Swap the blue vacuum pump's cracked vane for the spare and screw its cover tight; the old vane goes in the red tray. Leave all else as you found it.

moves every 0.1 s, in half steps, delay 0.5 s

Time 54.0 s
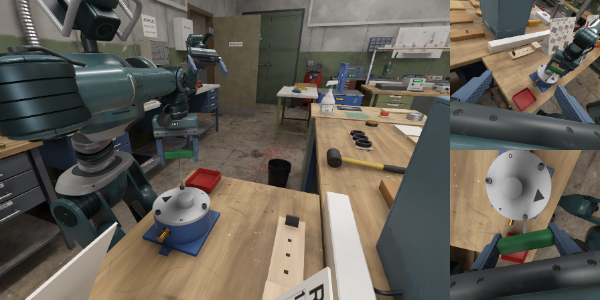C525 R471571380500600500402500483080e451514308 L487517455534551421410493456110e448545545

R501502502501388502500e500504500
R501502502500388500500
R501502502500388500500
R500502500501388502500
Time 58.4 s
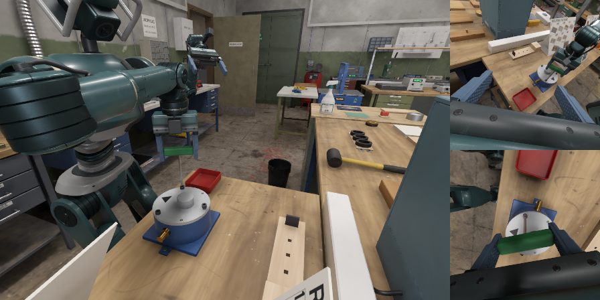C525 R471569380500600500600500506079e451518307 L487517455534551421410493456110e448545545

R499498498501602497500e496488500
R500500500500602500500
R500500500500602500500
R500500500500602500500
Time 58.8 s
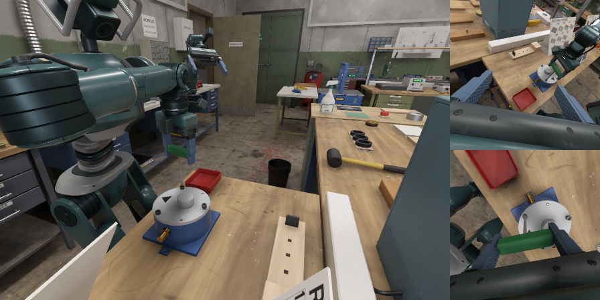C525 R471569380500600500575500434079e451516308 L487517455534551421410493456110e448545545

R500500500500602500500e498486501
R500500500500602500500
R500498500500602500500
R499500498500598500500
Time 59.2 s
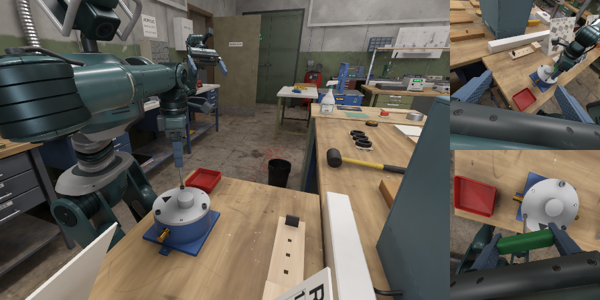C525 R471569380500600500509500400079e451514307 L487517455534551421410493456110e448545545

R499508498500578500500
R500516500500550500500
R500512500500524500500
R500504500500508500500
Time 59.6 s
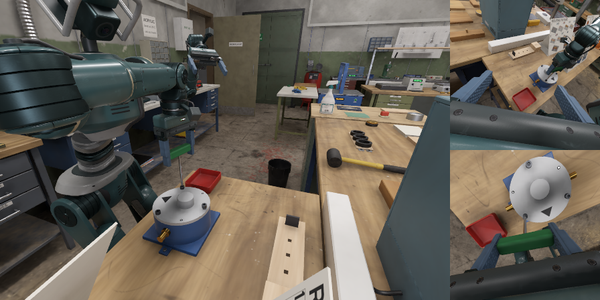C525 R471569380500600500437500422079e450512308 L487517455534551421410493456110e448545545

hold
hold
R500502500500454500500e500498500
R500502500500408500500
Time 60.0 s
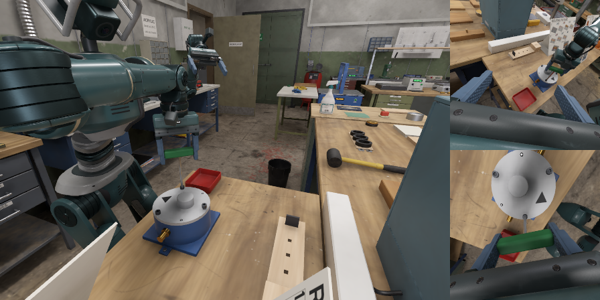C525 R471570380500600500405500469080e450512308 L487517455534551421410493456110e448545545

R500502500500392500500
R501502502500392500500
R501502502500390500500
R501502502500390500500e500504500
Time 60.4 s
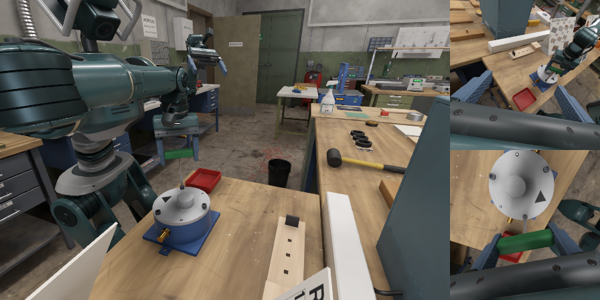C525 R471571380500600500404500472080e450512308 L487517455534551421410493456110e448545545

R500502500500390500500
R500502500500390500500
R500502500500390500500
R500502500500390500500
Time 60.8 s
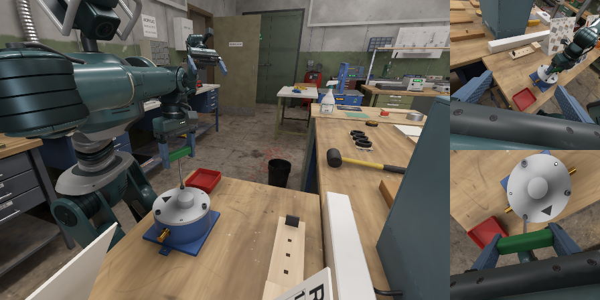C525 R471571380500600500456500410079e451514308 L487517455534551421410493456110e448545545

R500502500500390500500e501504502
R500502500498390501500
R500502500498390501500
R500502500501392502500
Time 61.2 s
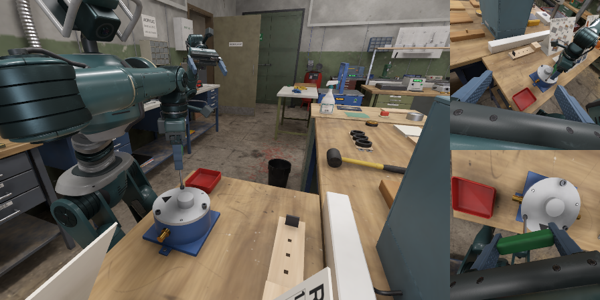C525 R471571380500600500526500404079e451515307 L487517455534551421410493456110e448545545

R500502500501392502500
R500502500500390500500e500504500
R500502500500390500500
R500502500500392500500
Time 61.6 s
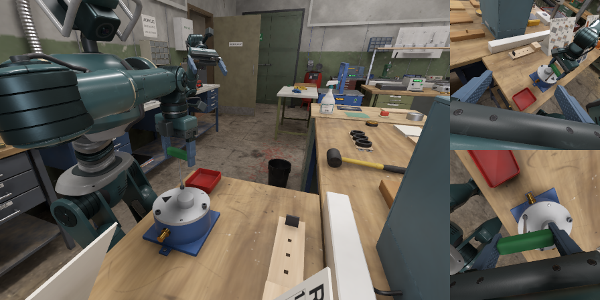C525 R471571380500600500589500454079e451517307 L487517455534551421410493456110e448545545

R500502500500392500500
R500502500500390500500
R500502500500390500500e500504500
R500502500500390500500
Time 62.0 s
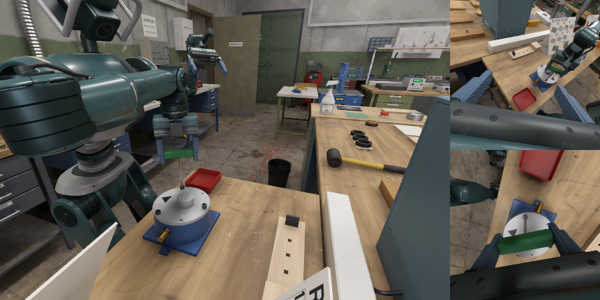C525 R471571380500600500594500533079e451519307 L487517455534551421410493456110e448545545

R500502500498390501500
R502502499498390501500
R502502499501392502500
R502502499500400500500e498504496
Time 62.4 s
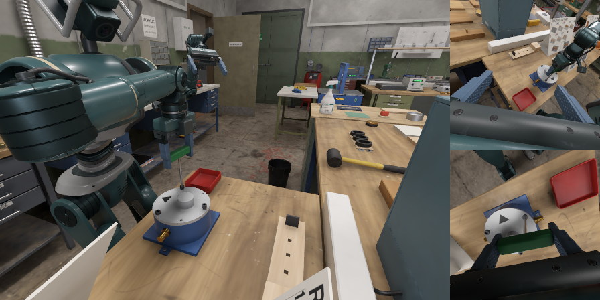C525 R471571380500600500541500591079e452521307 L487517455534551421410493456110e448545545

R500502500500436500500
hold
R500502500500496500500
hold
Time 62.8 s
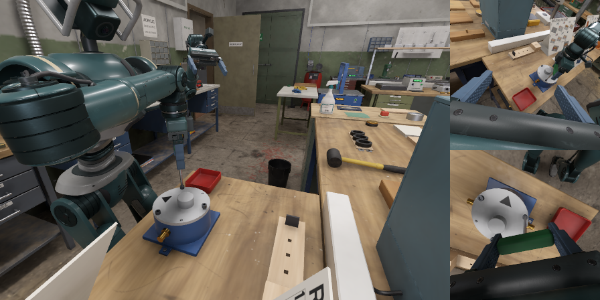C525 R471571380500600500461500592079e452522307 L487517455534551421410493456110e448545545

hold
R500496500500518500500
R500488500500540500500
R500488500500570500500
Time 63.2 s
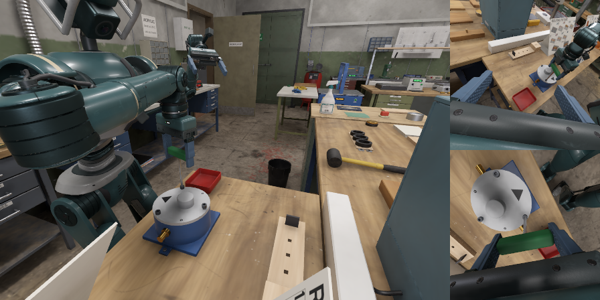C525 R471571379500600500422500563079e452522307 L487517455534551421410493456110e447545545

R500492500500596500500e498484501
R500496500500604500500
R501498502499604498500
R501500502501604497500
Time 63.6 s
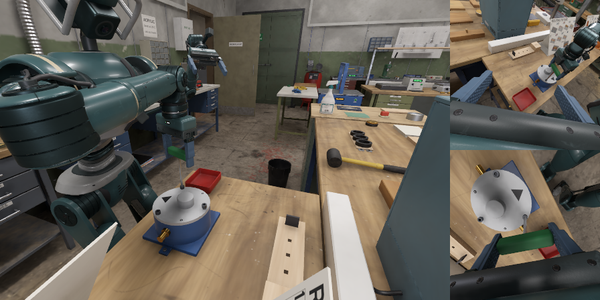C525 R471570379500600500425500566079e452522307 L487517455534551421410493456110e447545545

R498500501502602499500
R500500500502602499500e497490499
R500500500500602500500
R500500500500602500500
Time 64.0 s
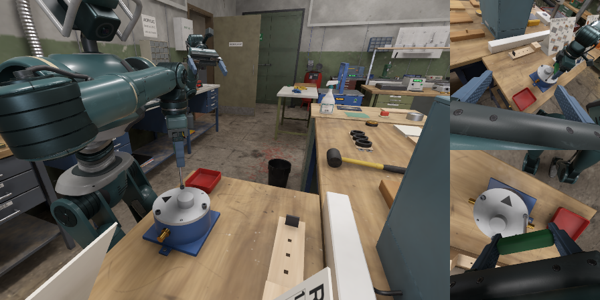C525 R471569379500600500479500598079e451520307 L487517455534551421410492456110e448545545

R501500502500602500500
R501500502502604499500e498488501
R500500500502604499500
R499498498500602500500
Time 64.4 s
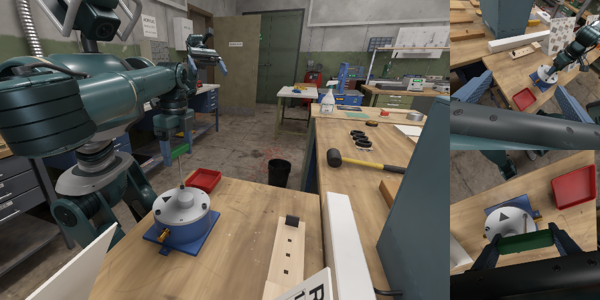C525 R471569380500600500553500585079e451518307 L487517455534551421410493456110e448545545

R500498500500602500500
R501500502499602498500e501488502
R500500500499602498500
R500500500500602500500
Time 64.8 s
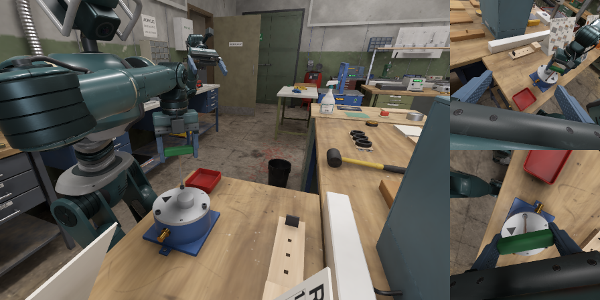C525 R471569380500600500597500524079e451517308 L487517455534551421410492456110e448545545

R502500499502602499500e496488500
R502500499500602500500
R499500498500604500500
R500500500500604500500
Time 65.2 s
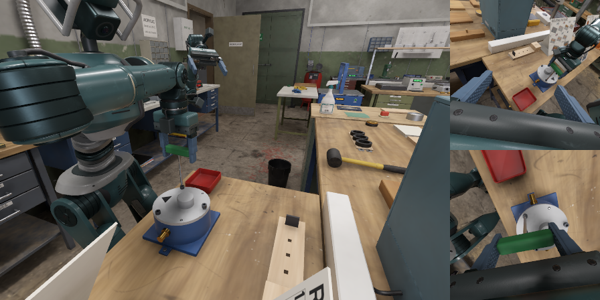C525 R471569380500600500586500449079e451515308 L487517455534551421410492456110e448545545

R500500500500602500500
R500498500500602500500e496482502
R499498498499602498500
R500500500499602498500
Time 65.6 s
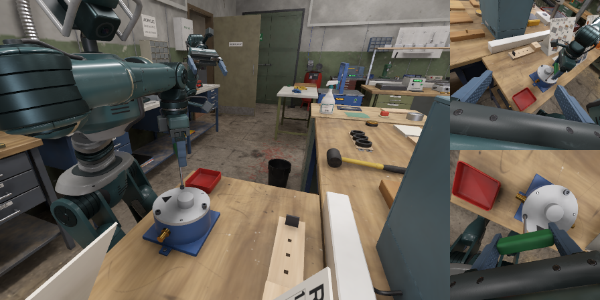C525 R471569380500600500527500404079e450512308 L487517455534551421410493456110e448545545

R500502500500598500500
R500508500500576500500
R500514500500550500500
R500512500502526499500
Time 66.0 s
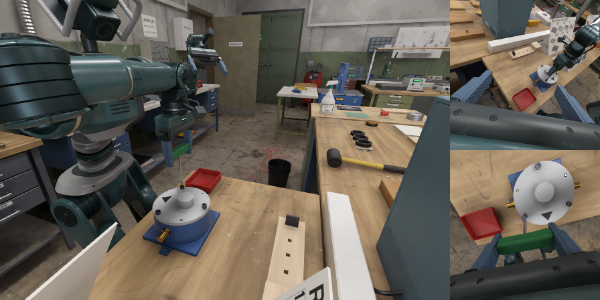C525 R471569380500600500452500412079e450510308 L487517455534551421410493456110e448545545

hold
R500502500
hold
R500502500500492500500
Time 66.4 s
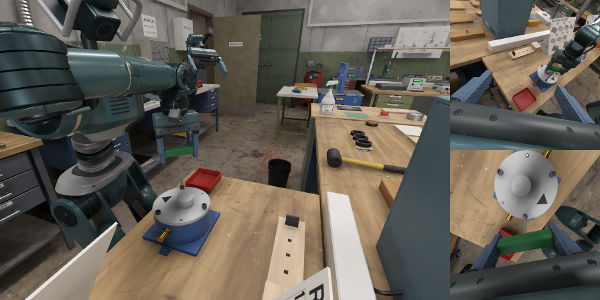C525 R471569380500600500407500462079e450509308 L487517455534551421410493456110e448545545

R500502500500454500500
R500502500500412500500e503506501
R500502500500392500500
R500502500500390500500
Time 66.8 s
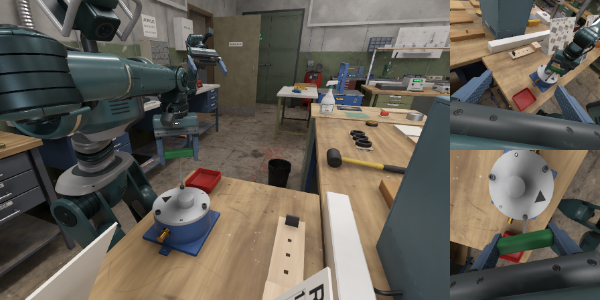C525 R471570380500600500404500474079e450509308 L487517455534551421410493456110e448545545

R500502500500390500500
R501502502498388501500e503504501
R501502502498388501500
R500502500500390500500
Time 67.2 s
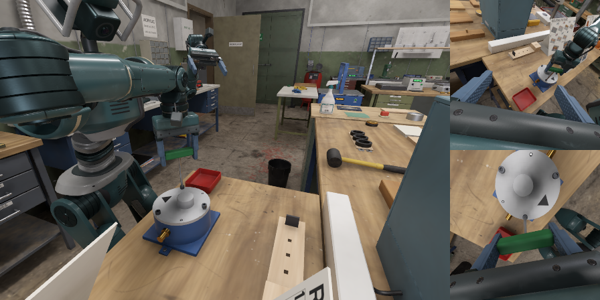C525 R471570380500600500417500444079e450510308 L487517455534551421410492456110e448545545

R500502500501390502500
R500502500501390502500
R500502500500388500500e500504500
R500502500500388500500
